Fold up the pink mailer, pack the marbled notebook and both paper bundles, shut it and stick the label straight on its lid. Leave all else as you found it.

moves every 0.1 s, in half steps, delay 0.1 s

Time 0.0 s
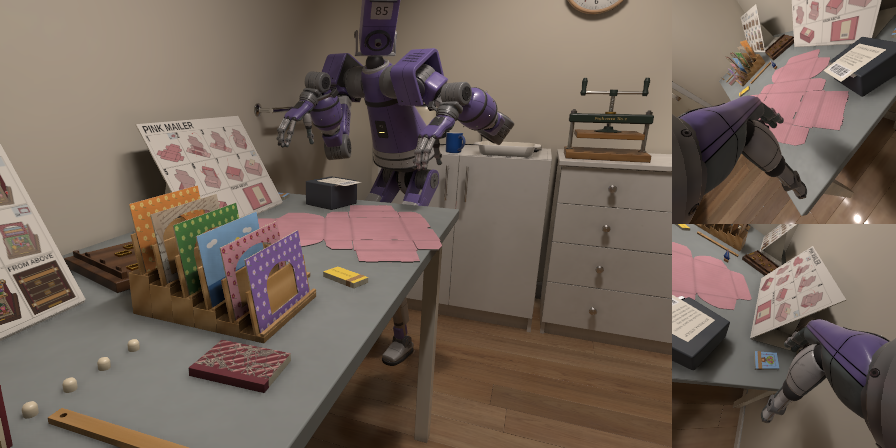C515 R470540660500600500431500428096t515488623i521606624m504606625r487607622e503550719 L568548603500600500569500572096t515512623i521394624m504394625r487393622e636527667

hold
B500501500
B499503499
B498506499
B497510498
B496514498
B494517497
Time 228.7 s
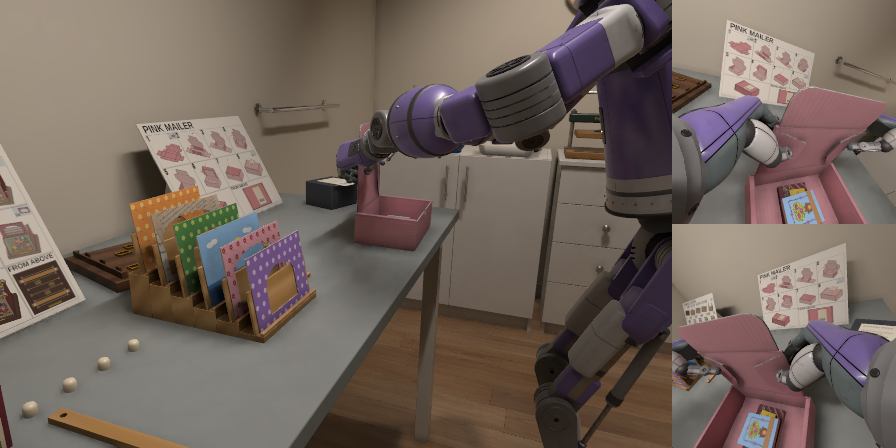C515 R529541562474561425406501533003t515540622i521558624m504559624r488558620e639524599 L516541525527561574594499466005t515461623i521442625m504441624r487441621e560499415

R513498523t500503499i500498499m500499499r500501500 L496498472t500499500i500501500
R516500529t500502499i500499499m500500499 L494500466t500499499i500501499r500499500
R516500535t500495500i500505500m500505500r500505500 L490500461t500503499i500496499m500495499r500494500
R517500545t500489501i500508501m500508501r500509501 L485500455t501509500i500491500m500490500r500491500
R519480543508500498500t500489502m500506502r500507501 L481500445498502500500t501506500i500494500m500494500r500495500
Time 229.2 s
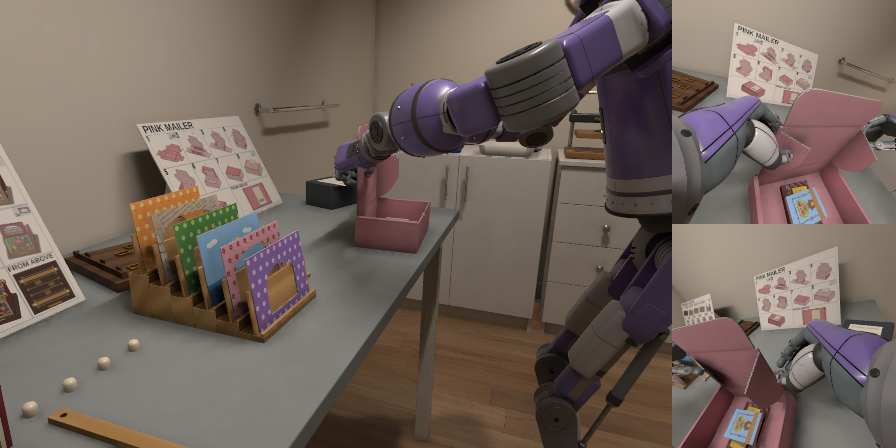C515 R533541569474562426406500533006t515539622i521559624m504561623r487561620e643522602 L515541517527561574594499466012t514466623i521439625m504439624r487438621e562495411

R518448529522500493500t500491502i500505501m500504501r500505501 L474502439498504502500t501511501i500492501m500493501r500493500
R513424519531500488500r500502500 L473504448499512510500t500507501
R513420515533500488500r500501500 L476506467497522518500t500507501i500495501m500495501r500494500
R511422509535500488500 L479508487495528522500t500504500i500496500m500496500r500495500
R504430498535500490500 L482508497495530522500t500503500m500496500
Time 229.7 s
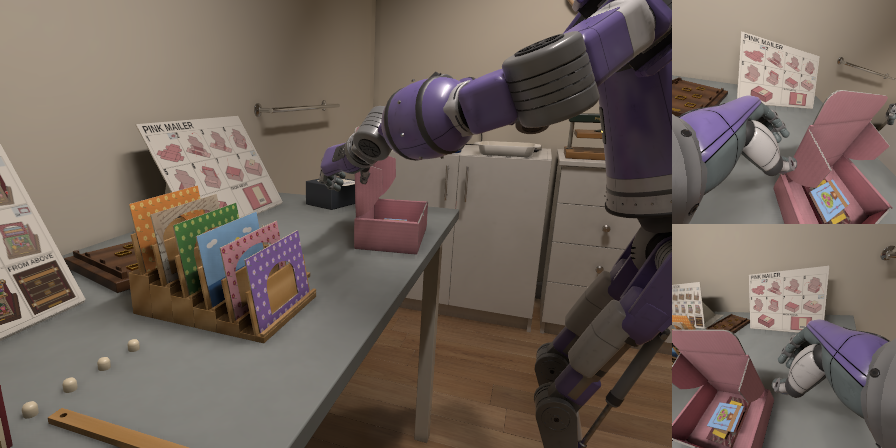C515 R537527577479577439406500534027t515526624i521567625m504568625r487569621e642512610 L508542504529565571591505458036t515479624i521428626m504428625r487428621e565495407

R495440482536500492500 L482510501495530522500t500504500i500497500m500496500r500496500
R488450469536500494500 L484510503493530524500r500498500
R482456459536502496500 L484510503493530524500t500503500i500497500m500498500r500497500e482512531
R477460451536502496500 L484508505495530524500
R473466446536502498500 L486508507495528524500t500503500i500497500m500498500r500497500
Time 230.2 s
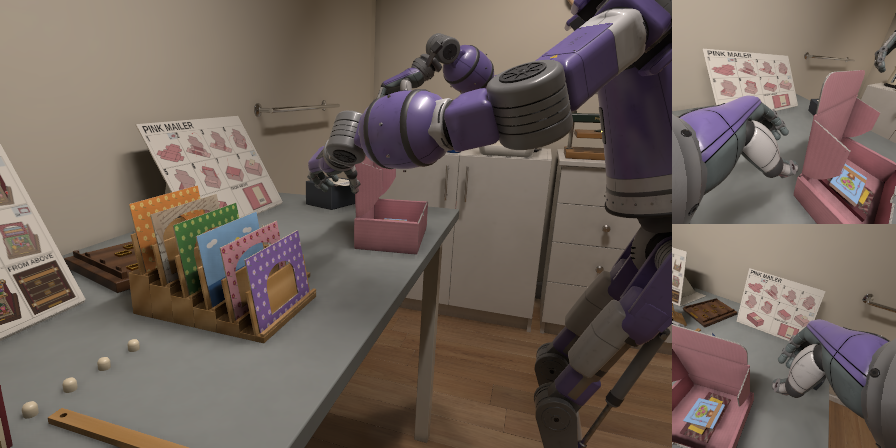C515 R536513573484594469406496534027t515526624i521568625m504568625r487569621e627503611 L504545503532574559572521434046t515484624i521423626m504423625r487422621e562502415

R470468440536502498500 L486508507493528524500
R468476430534502498500r500499500e411464451 L486510505493530522500t500503500i500498500m500497500r500498500
R461486416532500498500 L486510507493530522500
R459504410522500499500t500503499 L486510509495530522500t501502500i500498500m500497500r500498500
R458522408510500499500t501507499i500498500m500499500 L486508509495530524500
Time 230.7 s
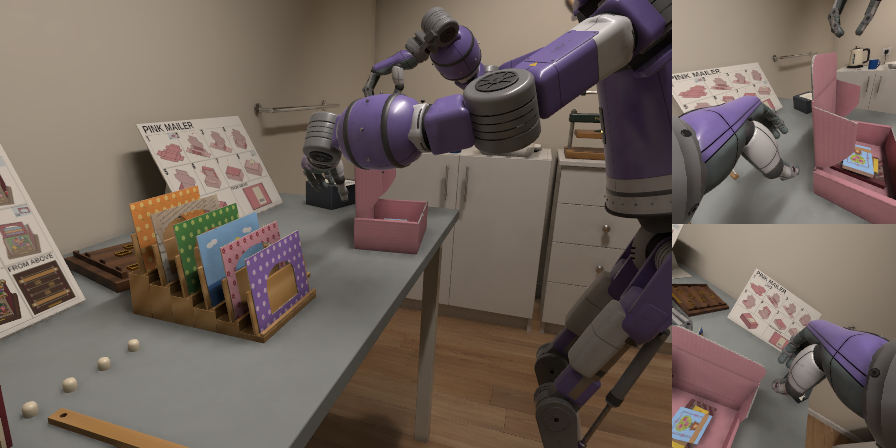C515 R527506556486599500407487533027t515526624i521568625m504568625r487568621e603494599 L500548505529584546546530416052t514487624i521420626m504419625r487419621e557504425

R470524430t500501500i500501500m500501500 L488508507493528524500t500502500i500497500m500498500r500497500
R486512467t500504499i500498500m500499500 L488508507493528522500t500502500
Rt500496501i500500501 L488508509493530522500t500503500i500497500m500498500r500498500
Rt500497501 L489510511493530524500
R500500500 L488510509495530524500t500503500i500498500m500497500r500498500
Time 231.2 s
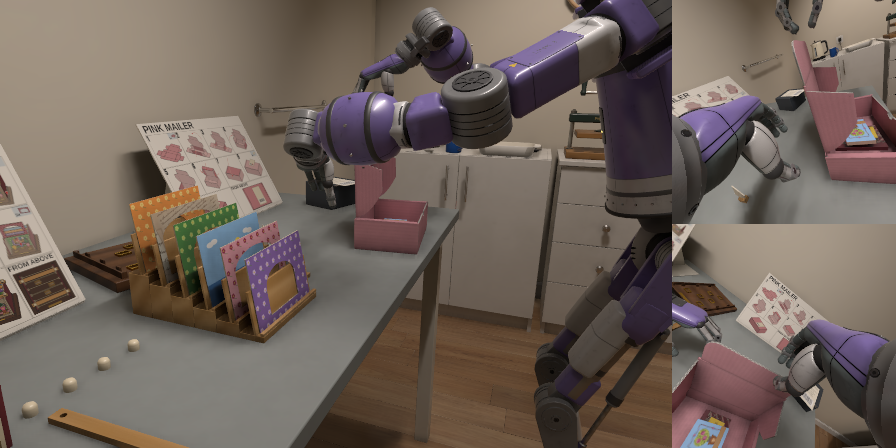C515 R521509542487599505407486533022t515530624i521567625m504567625r487568621e594495587 L496550506522591535514533407058t515490624i521416626m504417625r487416621e552503437

L488510507495530522500t500502500
L488510507493530522500t500502500i500498500m500497500r500497500
L490510507493530524500
L492508506495524520500t500501500
hold
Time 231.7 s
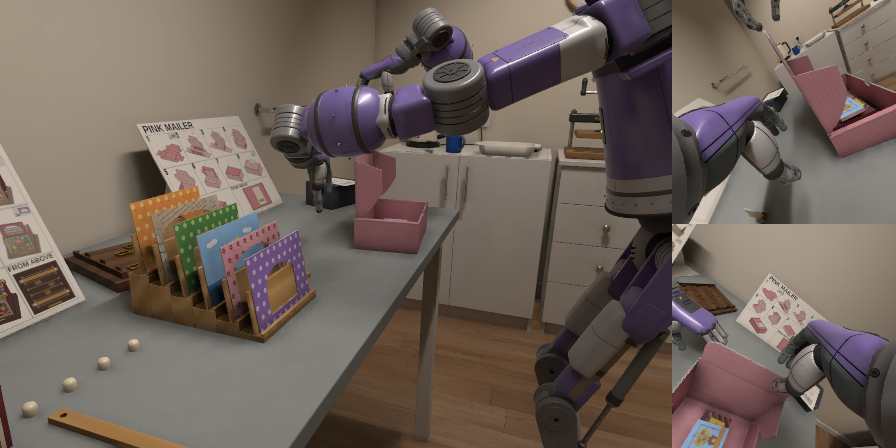C515 R521509542487599505407486533025t515527625i521567626m504567625r487568621e594495587 L493553508509596527480528406065t515493624i521414626m504413625r487413621e547499450

hold
hold
hold
R496510494500498500500r500499500 L500500500
R493518486500496500500t500501500i500499500m500499501r500498500
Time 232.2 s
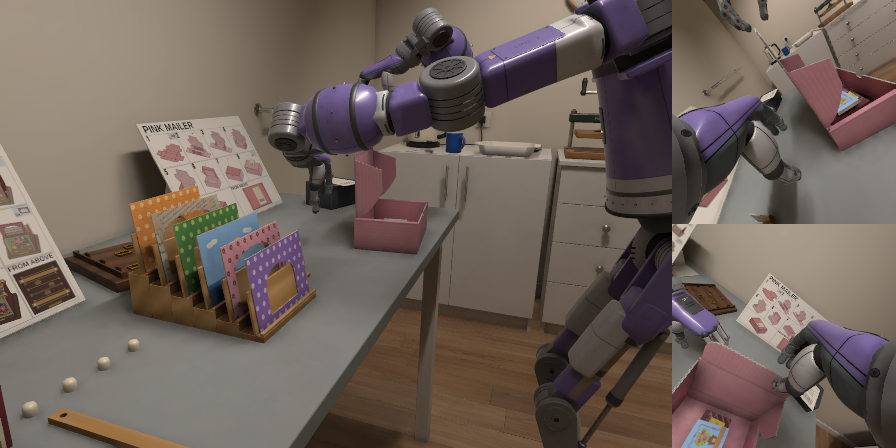C515 R521509542487599504407486533025t515527625i521567626m504567625r487568621e594495587 L492554508507597525475526407065t515493624i521413626m504413625r487412621e547498452

R491522481500496500500
R491522481500496500500t500502499i500498499m500498500r500498500
R491522483500496500500t500501500
R491520483500496500500
R491520483500496500500t500504499i500497499m500499499e498502492
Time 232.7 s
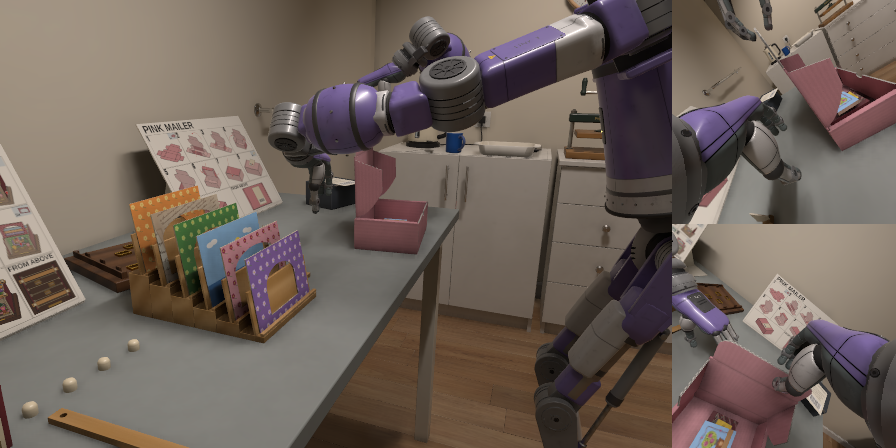C515 R519515538487599504405486529022t515529624i521565625m504565625r488565621e593497584 L492554508507597525475526407065t515493624i521413626m504413625r487412621e547498452

R491520483500496502500t500501500i500499500m500499500
R495512490500496502500t500504499m500499500
R500506496500498500500t501507498i500498499m500498499
Rt500499500i500500501m500500501
Rt500499501i500500501m500498501r500498500
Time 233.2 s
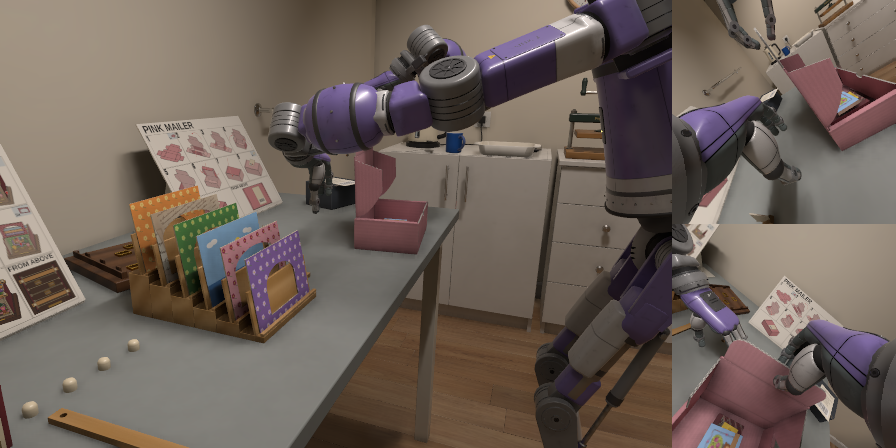C515 R517519535486599504405485526015t515533623i521563625m504564625r488565621e593498583 L492554508507597525475526407065t515493624i521413626m504413625r487412621e547498452

Rt500499500i500501500m500501500r500497500
Rt501510498i500495499m500497499
Rt500501500i500498500m500499500
Rt500505499i500496499m500497499
Rt499495502i500501501m500500501
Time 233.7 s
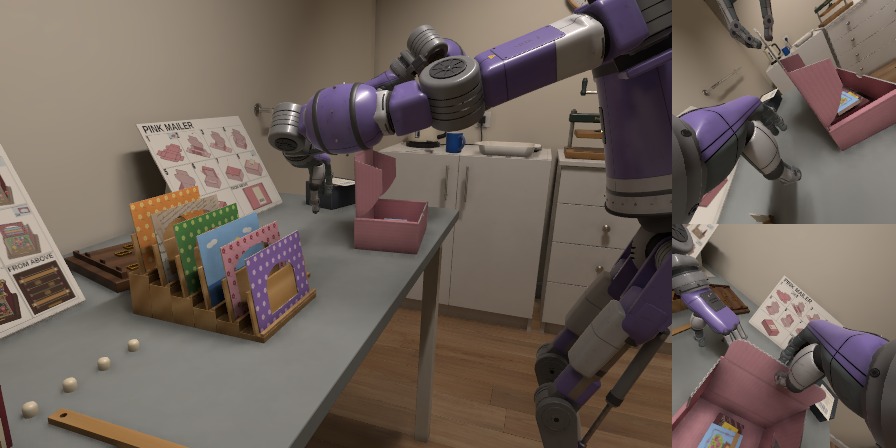C515 R517519535486599504405485526010t516536623i521560625m504562625r488562621e593498583 L492554508507597525475526407065t515493624i521413626m504413625r487412621e547498452

Rt499498501i500499500m500498500r500498500
Rt500499500m500499500
Rt501509498i500495499m500497499r500496500
Rt500501500i500499500m500499500
Rt501508498i499496499m500498500
Rt499497502i500500501
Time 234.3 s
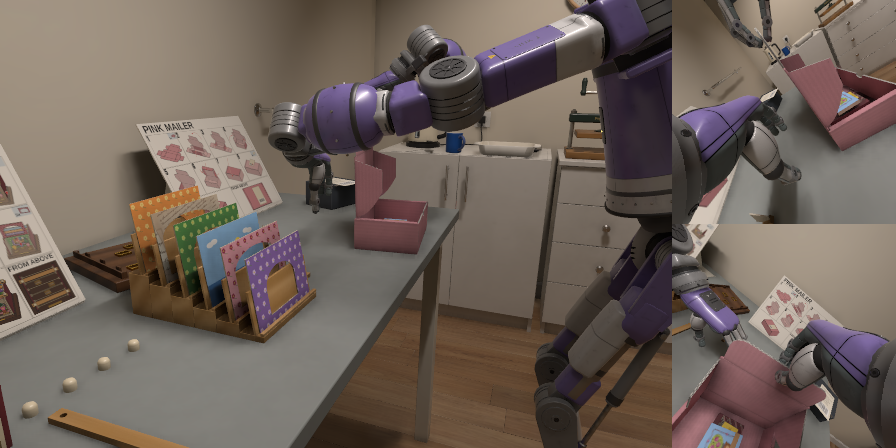C515 R517519535486599504405486526002t516540623i521557624m504558625r488558621e593498583 L492554508507597525475526407065t515493624i521413626m504413625r487412621e547498452

Rt500501500i500499500
Rt501509497i500494498m500498499r500496500
Rt502521491i499488495m500493497r500494500
Rt503528485i499483492m500491496
Rt503528485i499483492r501494498
R500498500r501493497
Ri499483492
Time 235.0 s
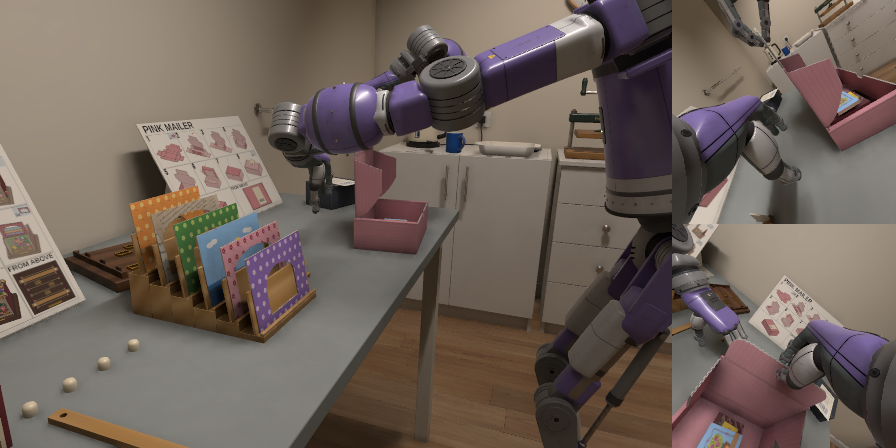C515 R517519535486599504405486526000t516543622i521555624m504555624r487555622e593498583 L492554508507597525475526407065t515493624i521413626m504413625r487412621e547498452

Rr501495498
Ri499482492
hold
hold
R510502497503500514500
R520504495508500528500
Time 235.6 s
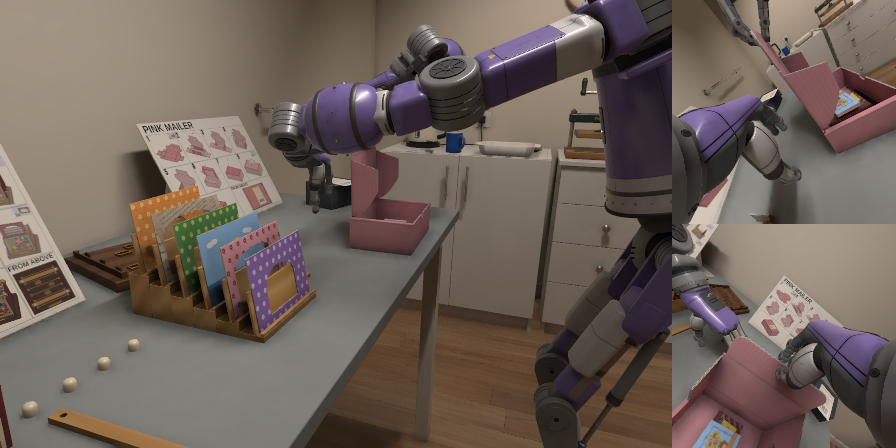C515 R517519535486599504405486526000t517543622i523555625m504554624r488553621e593498583 L492554508507597525475526407065t515493624i521413626m504413625r487412621e547498452

R524506495510500535500
R520508495510500535500
R516510495510500535500
R512514497510500533500e523524513
R512520497508500534500t502526487i497481491e523524511
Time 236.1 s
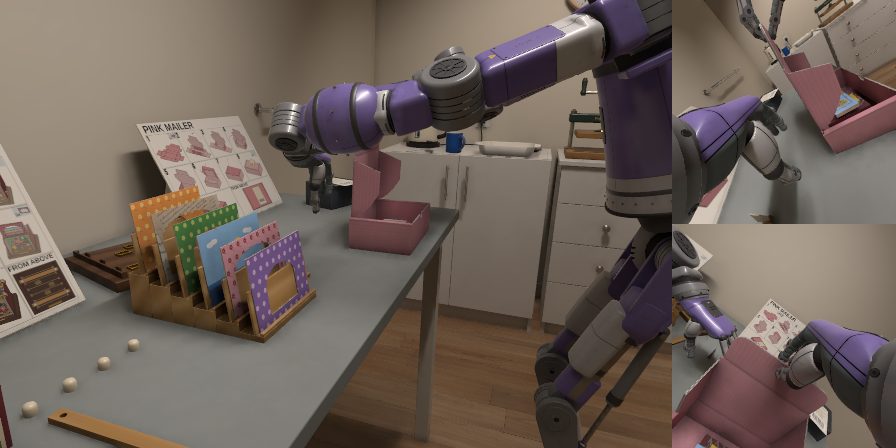C515 R521519534457590512414456524000t517543622i523555625m503555624r488554622e599505587 L492553508507597525475526407065t515493624i521413626m504413625r487412621e547498452

R516524497508500534500e524528507
R518528497510502533500t502524487i499480490m501492496r501493497e528532502
R518532499510502533500e528534500
R516538499510502533500t503521489i503478490m501490496e528534498
R514542499510500531500t503523487i500480491m501491496r500494497e524534495
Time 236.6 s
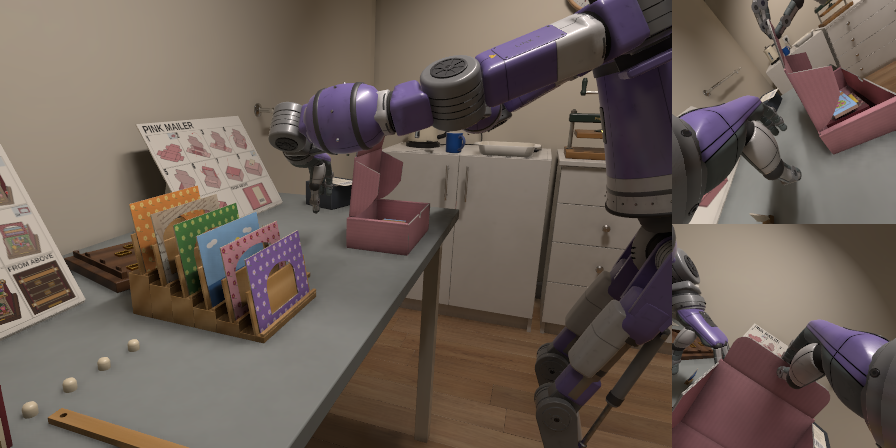C515 R524521532431570519433428518000t516546621i520558625m504557624r488555622e605511588 L493553508507597525475526407065t515493624i521413626m504413625r487412621e547498452

R510548499510502531500e524532493
R506550502508502532500e519532487
R504544500508500532500e515526483
R504540500510500533500i493481492r501494498e511524481
R502536500510500533500
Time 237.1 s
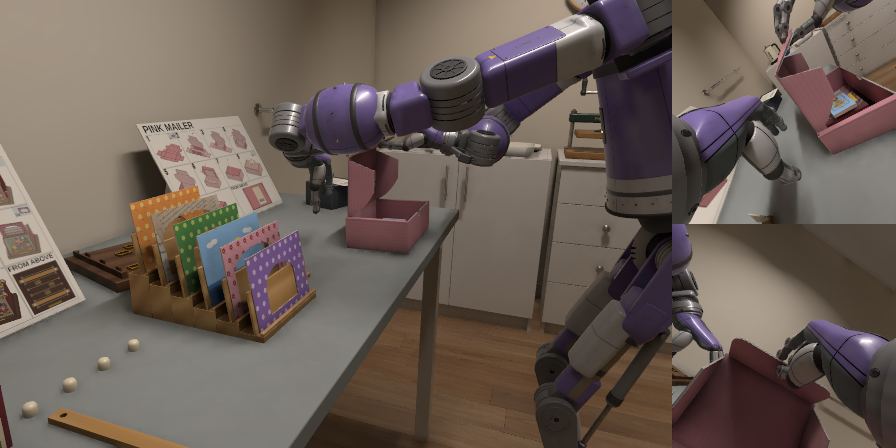C515 R527527532413542524459409512000t519545621i527557625m504557625r487556622e610519586 L492554508507597525475526407065t515493624i521413626m504413625r487412621e547499452

R500538502510500531500t501525486m500491496
R498538504508502532500
R498538504508502530500
R498526504505500518500
R498512504500500504500
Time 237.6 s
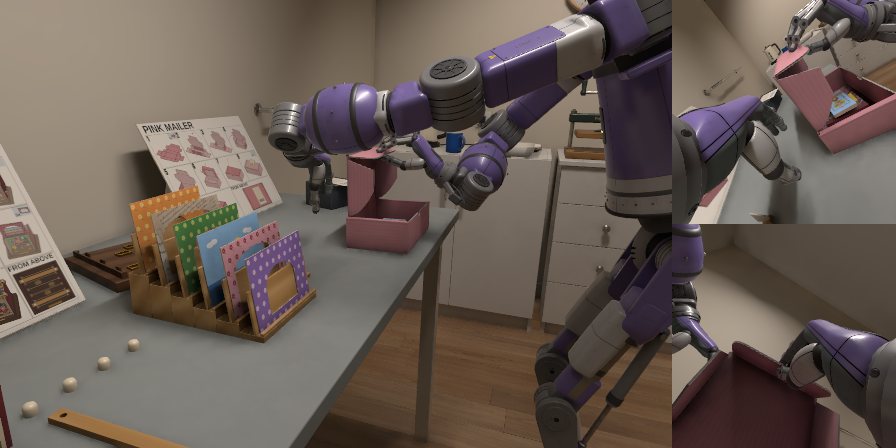C515 R528534531404511526489401502000t516544622i519557625m503557625r487557623e611524578 L492553508507597525475526407065t515493624i521413626m504413625r487412621e547498452

R506492502493502484500
R518478499490502471500e510488533
R526474496490500467500e510486537
R532482496492500472500t503527484m501492496e514492527
R536494494495500482500e515502513
